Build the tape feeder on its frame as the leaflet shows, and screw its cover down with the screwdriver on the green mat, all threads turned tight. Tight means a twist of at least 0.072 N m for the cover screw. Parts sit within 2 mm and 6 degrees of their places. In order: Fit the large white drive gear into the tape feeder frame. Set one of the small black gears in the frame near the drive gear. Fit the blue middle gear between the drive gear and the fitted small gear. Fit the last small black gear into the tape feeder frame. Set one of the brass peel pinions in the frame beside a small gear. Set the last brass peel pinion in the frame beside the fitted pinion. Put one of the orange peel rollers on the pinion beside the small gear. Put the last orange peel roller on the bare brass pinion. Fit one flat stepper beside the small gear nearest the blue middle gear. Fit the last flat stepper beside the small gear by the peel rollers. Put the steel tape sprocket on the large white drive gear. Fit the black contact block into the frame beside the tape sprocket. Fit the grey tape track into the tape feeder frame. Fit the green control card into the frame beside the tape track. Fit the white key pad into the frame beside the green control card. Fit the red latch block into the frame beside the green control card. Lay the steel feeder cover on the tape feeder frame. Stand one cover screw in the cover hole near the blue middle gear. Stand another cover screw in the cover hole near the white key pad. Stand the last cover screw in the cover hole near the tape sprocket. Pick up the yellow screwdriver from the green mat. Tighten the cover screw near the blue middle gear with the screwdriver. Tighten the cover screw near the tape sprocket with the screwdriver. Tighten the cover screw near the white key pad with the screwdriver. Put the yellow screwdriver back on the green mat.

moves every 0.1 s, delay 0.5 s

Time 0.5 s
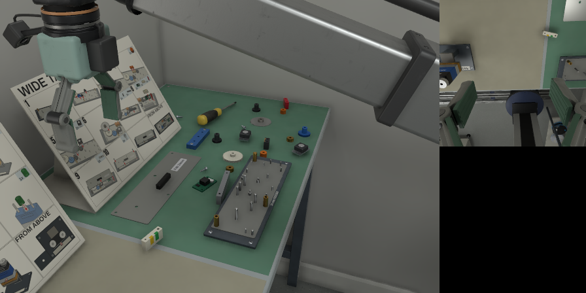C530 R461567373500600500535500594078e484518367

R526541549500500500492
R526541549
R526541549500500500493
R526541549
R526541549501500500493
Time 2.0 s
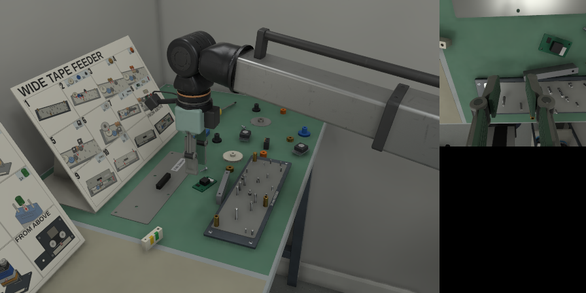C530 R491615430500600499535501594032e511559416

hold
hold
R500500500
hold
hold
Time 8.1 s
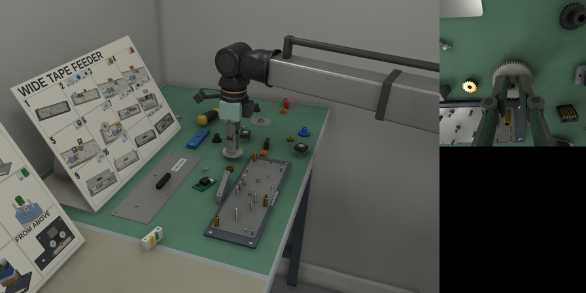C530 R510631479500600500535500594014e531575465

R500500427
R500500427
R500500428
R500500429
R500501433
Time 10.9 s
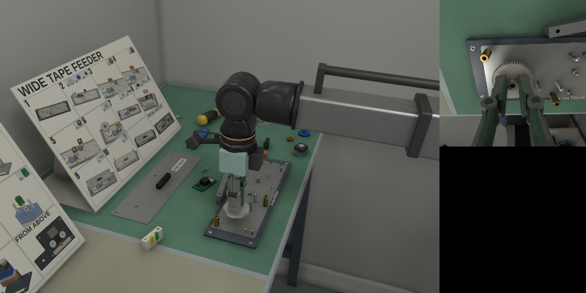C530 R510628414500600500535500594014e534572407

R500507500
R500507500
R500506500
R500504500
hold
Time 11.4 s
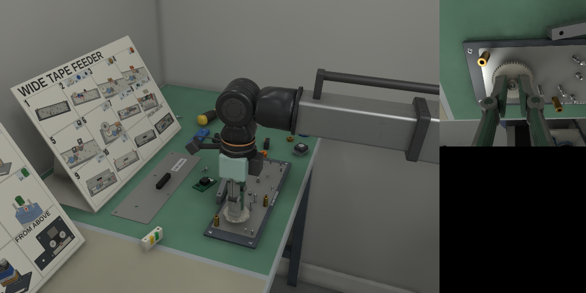C530 R510631414500600500535500594014e534574407

hold
hold
R500500500500500500510
R500500500500500500509
hold
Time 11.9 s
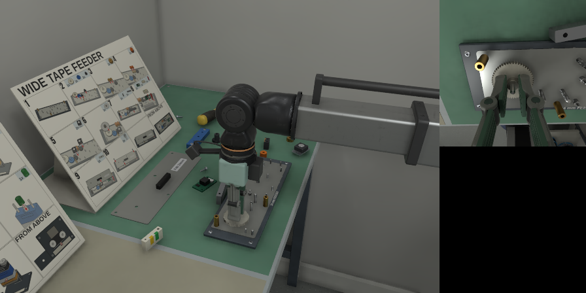C530 R510633414500600500535500594014e534577407

hold
R500498500
R500494500
R500486502
R499478506
R498476519
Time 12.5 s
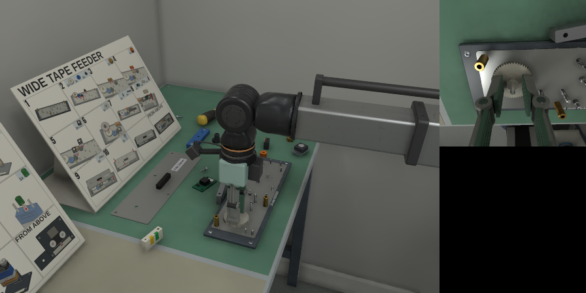C530 R510633414500600500535500594023e534577407

R496482536
R494489551
R493495561
R492499565500500500503
R492500566
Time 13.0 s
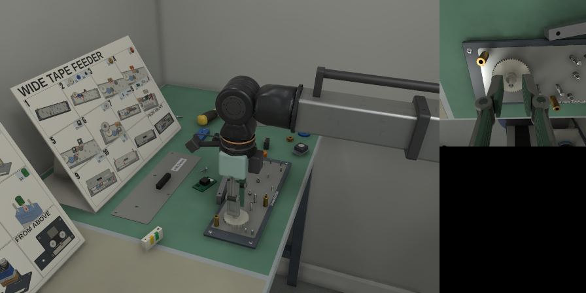C530 R510629415500600500535500594023e534574408

R492501567
R493500566
R493500566
R493500566
R492500566
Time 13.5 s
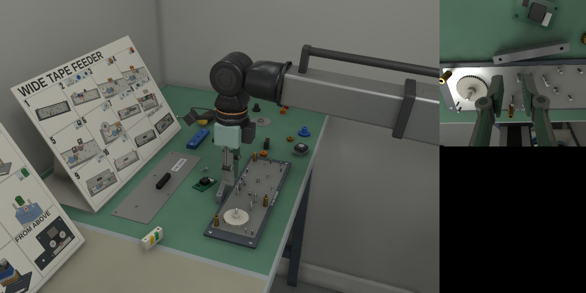C530 R507625437500600499535501594024e531569425

R492500567
R492500566501500500503
R493500566
R493501564
R493502561
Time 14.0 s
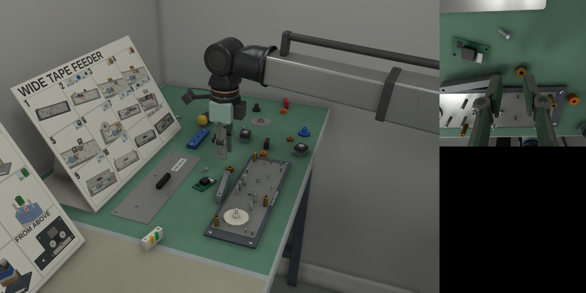C530 R504625464500600499535501594026e526569449

R494504550
R496506532
R498506515
hold
hold
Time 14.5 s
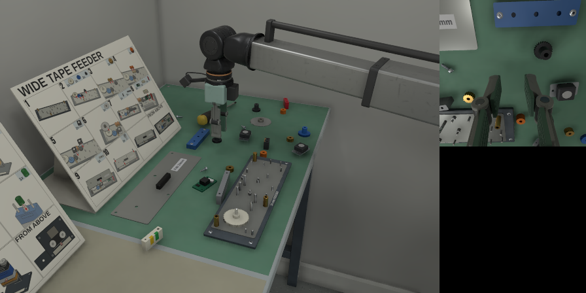C530 R501625491500600500535500594029e522569474

hold
R500500500
hold
hold
R500502500
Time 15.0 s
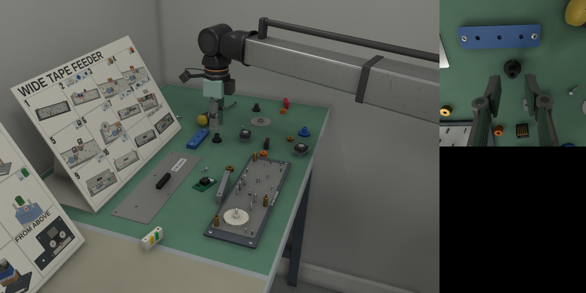C530 R499627501500600500535500594029e519571486

R500504500
R500508500
R500512499
R500515499
R500516499
R500515500
R500513500
R500510500
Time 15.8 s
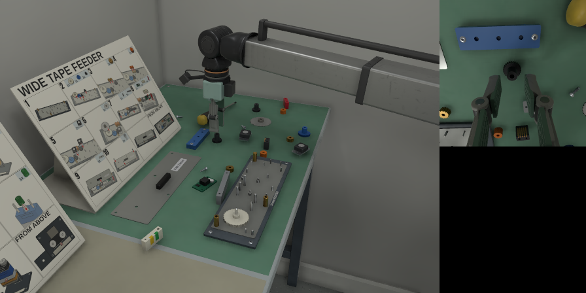C530 R499628501500600500535500594029e519572486

R500508500
hold
hold
hold
R500500500500500500481
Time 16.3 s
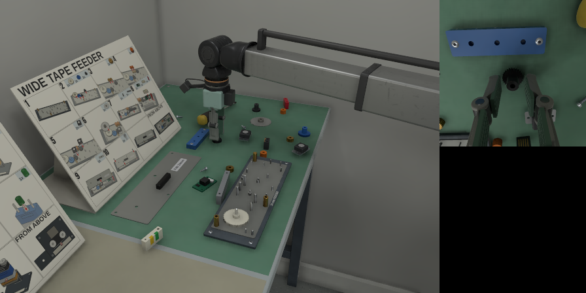C530 R499635501500600500535500594029e519577486

hold
hold
hold
hold
R500500500500500500495
hold
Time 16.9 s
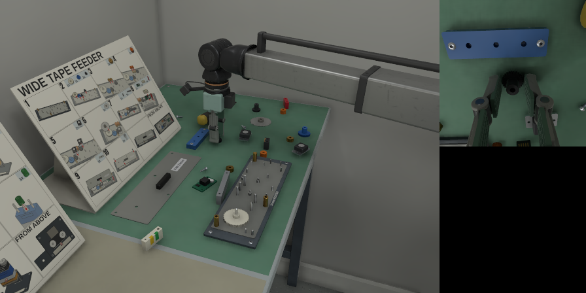C530 R499636501500600500535500594029e519579486

hold
R500496500
R500491500
R500481500
R501473499
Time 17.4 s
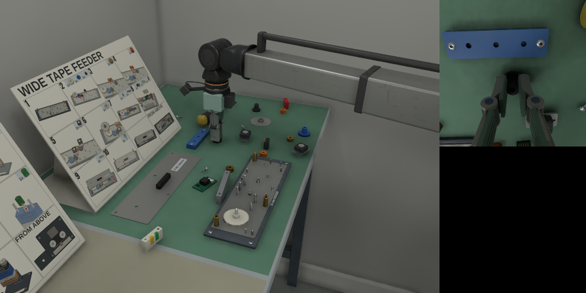C530 R499636501500600500535500594013e519579486

R503468492
R506468482
R510476466
R513485453
R516493443
R518498439
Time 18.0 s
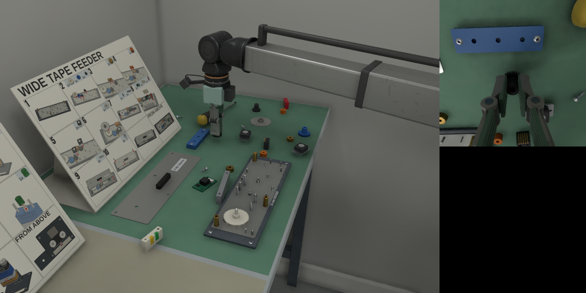C530 R500630501500600500535500594013e519575486

R518500437
R519500437
R518500436
R518500437
R518500436
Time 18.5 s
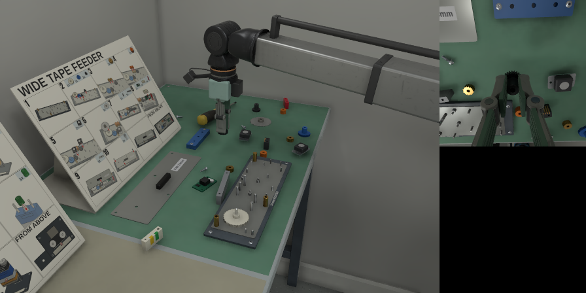C530 R504622485500600500535500594013e524567473

R518499437
R518499437
R518500438
R516503444
R514505453
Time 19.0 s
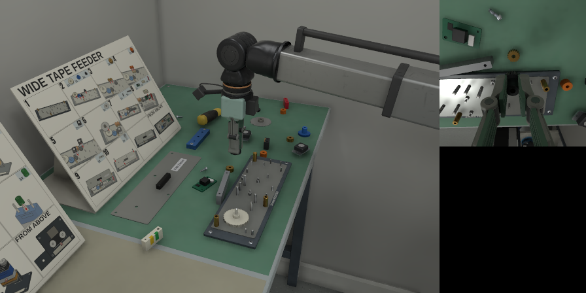C530 R512622459500600500535500594013e533567449

R509507469
R505506484
R501505495
hold
R500501500
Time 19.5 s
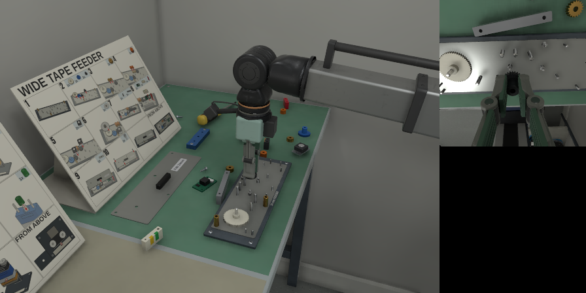C530 R519622434500600501535500594013e541567426

R500500500
hold
hold
R500501500
R501502500
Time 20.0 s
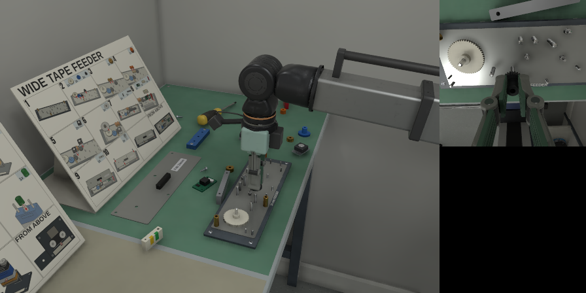C530 R521624428500600500535500594013e544569419

R501504500
R501505500
R501506500
R500507500
R500507499
R500507499
R500507500
R500507500
R500508500
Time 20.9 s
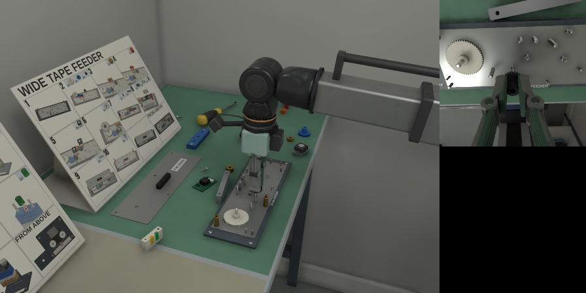C530 R521626428500600500535500594013e544570419

R500508500
R500508500
R501508500
R501508500
R500507500
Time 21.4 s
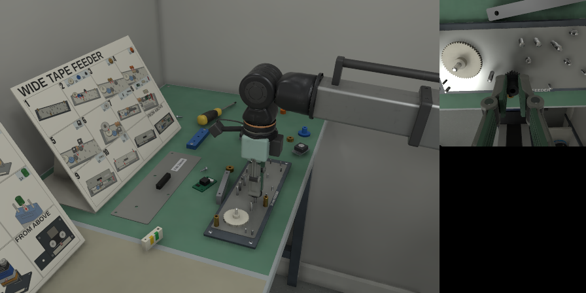C530 R521629428500600500535500594013e544573419

R500506500
hold
hold
hold
hold
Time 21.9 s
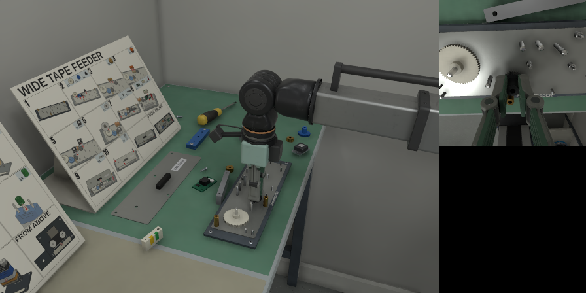C530 R521632428500600500535500594013e544576419

R500500500500500500510
R500500500500500500508
hold
hold
R500497500
R500493500
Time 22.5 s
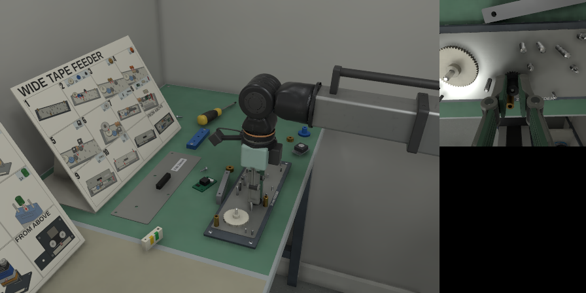C530 R521633428500600500535500594013e544577419

R502486502
R504478507
R510476519
R518482535
R525490549500500500503
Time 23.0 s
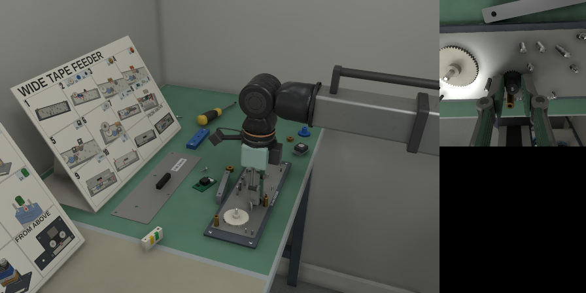C530 R521633428500600500535500594021e544576419

R530496558500500500503
R531499562
R531500563
R531500563
R532501563
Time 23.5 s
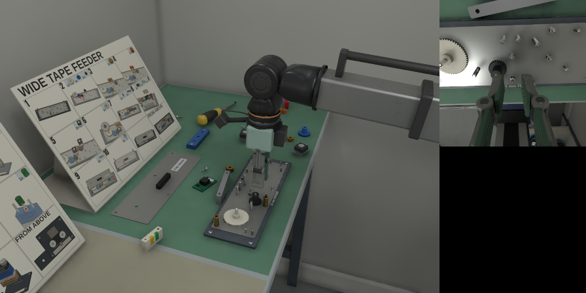C530 R526625437500600500535500594021e548570427

R532500562
R532501562500500500503
R532500562
R532500563
R532500563
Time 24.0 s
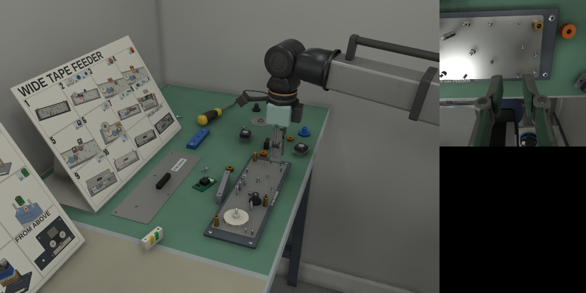C530 R538625463500600500535500594024e559570449

R532500563
R531501561
R530502558
R524504547
R515506530
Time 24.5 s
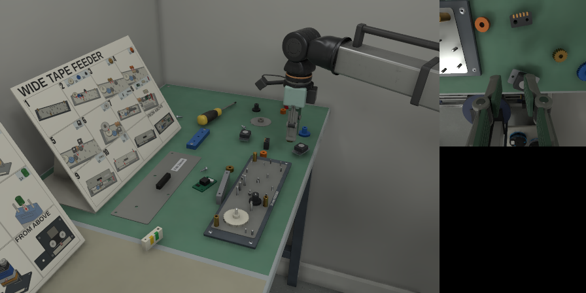C530 R550625486499600499535501594027e568570467

R507506515
hold
hold
hold
hold
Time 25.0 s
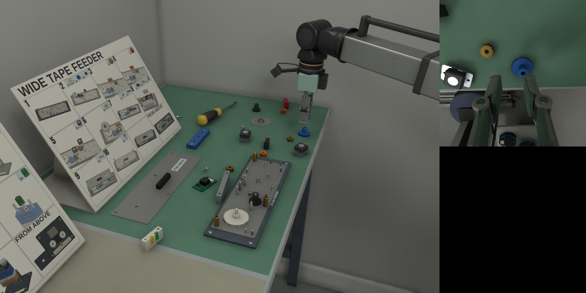C530 R562626509499600499535501594027e577570489

hold
hold
R500500499
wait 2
R499502499
R499504499
R499508499
R500512499
R500514499
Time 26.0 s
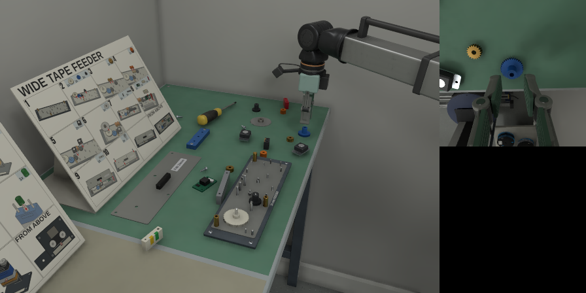C530 R563627511500600500535500594027e579571492

R500516499
R500515500500500499500
R500514500
R500510500
R500507500
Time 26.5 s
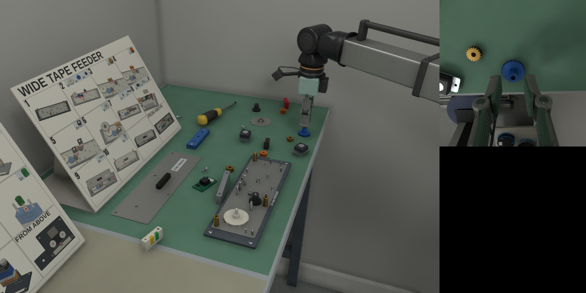C530 R563630511500600500535500594027e579574492

R500504500
hold
hold
R500500500500500500483
hold
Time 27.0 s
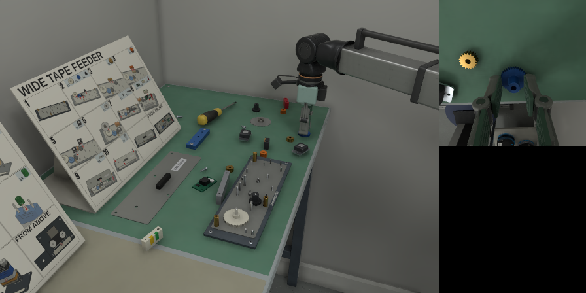C530 R563635511500600500535500594027e578578492

hold
hold
R500501500500500500495
hold
R500500500500500500495
hold
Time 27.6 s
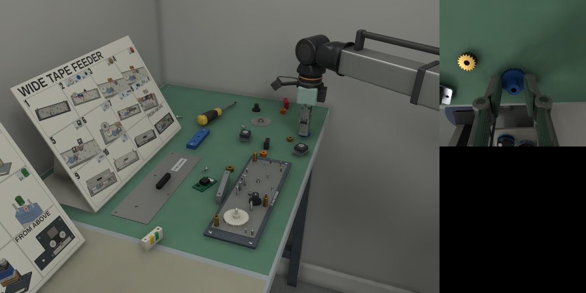C530 R562636511500600500535500594025e578579492

hold
R500496500
R500491500
R500481500
R500473499
R496468492500498500500
R491468482500495500500
R483476466500491500500
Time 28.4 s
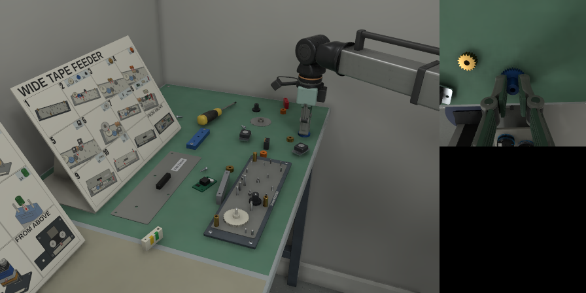C530 R562636511500600500535500594014e578579492

R477485454500487500500
R472494445500485500500
R471498441500483500500
R470499440499483500500
R470499440499483500500
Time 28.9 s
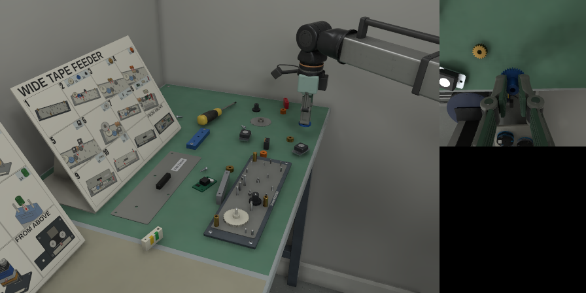C530 R561626509500600500533500594014e577570490

R470500440499483500500
R470500439500483500500
R470500439500483501500
R469500439500483501500
R470500440499484500500
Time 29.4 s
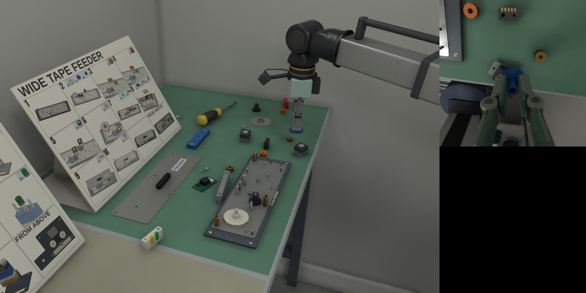C530 R550622485501600500510500599014e567567466

R470500440499483500500
R470500440499483500500
R470500439500483500500
R469500439500484500500
R470500441500484500500
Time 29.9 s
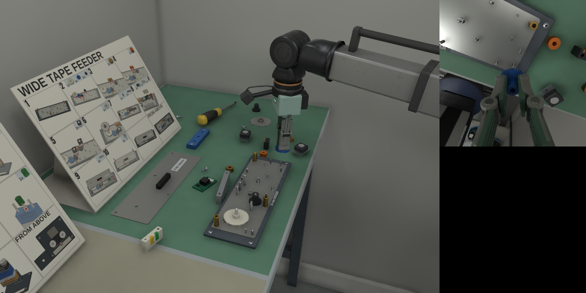C530 R537622460500600500486500599013e557567444

R473502447499485500500
R478505455499487501500
R485507470
R492507484500496500500
hold
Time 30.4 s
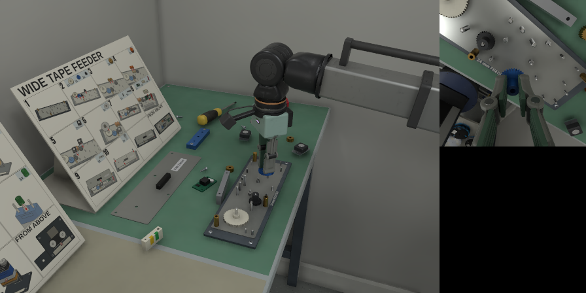C530 R526622438501600500465500594013e548567427

R499502499500499500500
hold
hold
hold
R501501501
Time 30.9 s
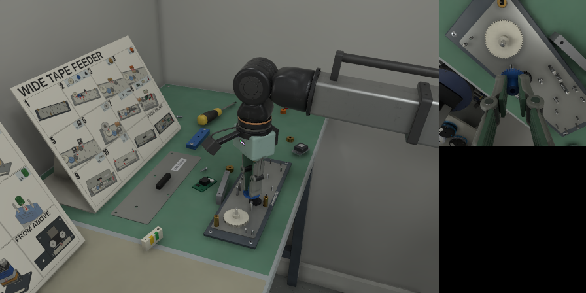C530 R518624421500600500451500587013e541569413

R502502501
R503504502
R502505501
R501506501
R500507500
R500508500
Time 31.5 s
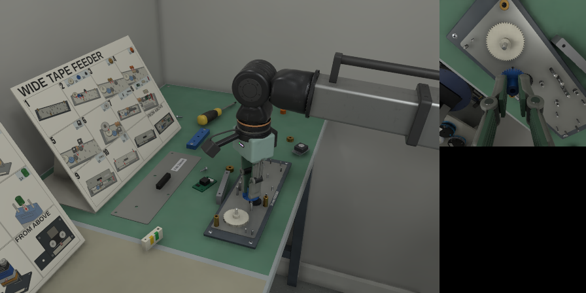C530 R518624421500600500450500587013e541569413

R500508500
R500507500
R500507500
R501507500
R501509500
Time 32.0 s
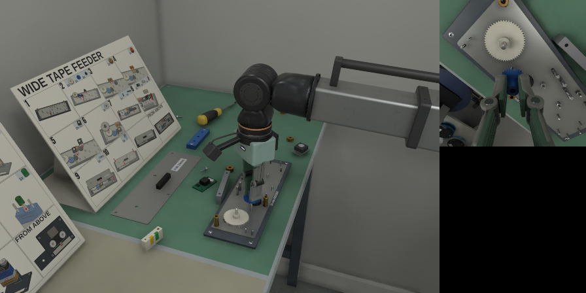C530 R518627421500600500450500587013e542571413

R501508500
R501508500
R501508501500500500500
R501508501
R501506501
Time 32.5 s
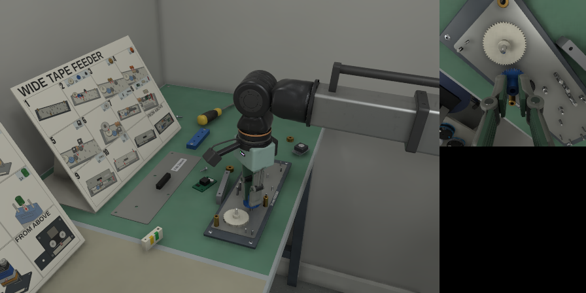C530 R518630421500600500450500587013e542574413

hold
hold
hold
R501500500500500500510
hold
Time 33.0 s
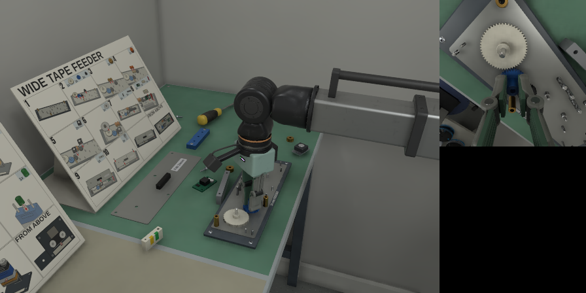C530 R518633421500600500450500587013e542576413

hold
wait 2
R499496500
R500490501
R500481506500501500500
R502475514
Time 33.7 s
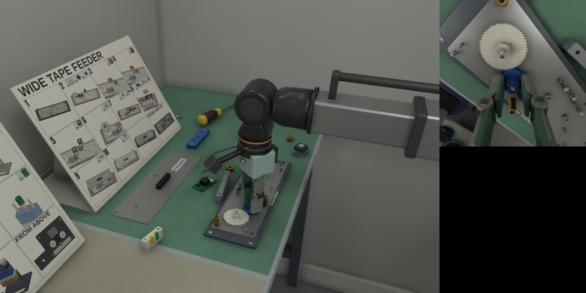C530 R519633421500600500450500587024e542577413

R503478532500502500500
R505486550
R506494564500502500500
R507498570500503500500
R507500572
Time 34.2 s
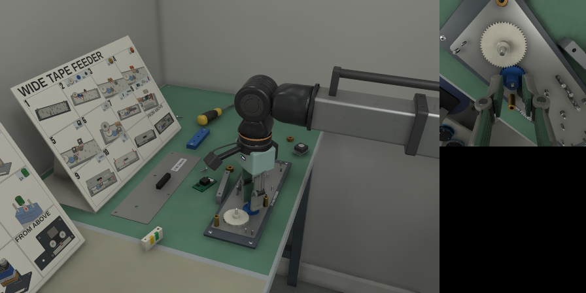C530 R519631422500600500450500587023e542575413

R508500572500503500503
R508501572
R508500572500503500500
R508500572501503500500
R507500572501503500500
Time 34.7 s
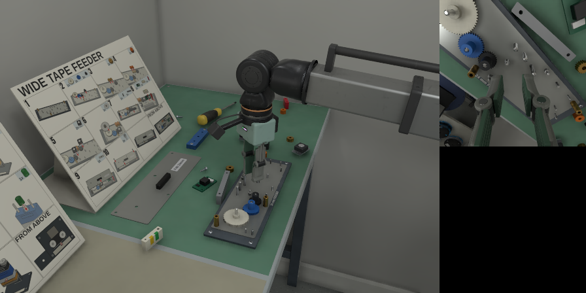C530 R520625441500600500453500588023e543570430

R507500572501503500500
R507501571
R508501572500503499500
R508500572500503499500
R508500572500503500500
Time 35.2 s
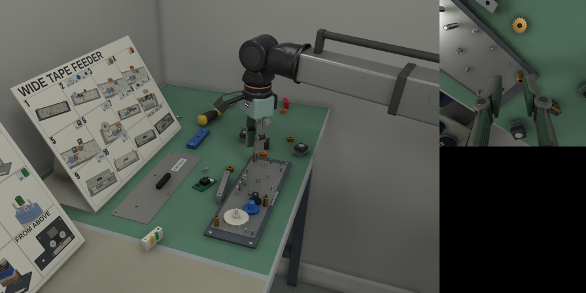C530 R523625470500600499456501590026e544569457

R507500571500503500500
R507500571
R507500572501503500503
R507500572501503500500
R508500572501503500500
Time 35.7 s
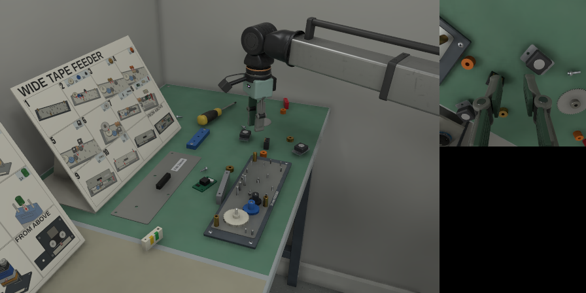C530 R526625500500600499460501592026e545570484

R508501569
R507502563500502500500
R505505545
R502507526
hold
